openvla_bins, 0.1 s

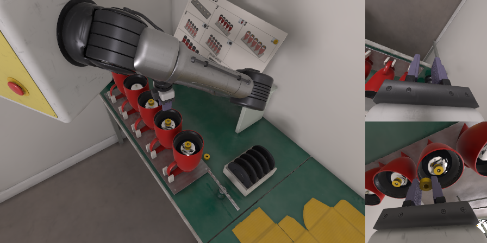R -72 -71 931, 0 63 77, 43 70 -57, 25. L -588 -137 999, 0 63 78, -80 -47 38, 28. Base. Camera 1691, 0 -63 -78

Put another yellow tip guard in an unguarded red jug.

114 115 140 129 133 134 0 128 128 128 128 128 128 76 128 128 128
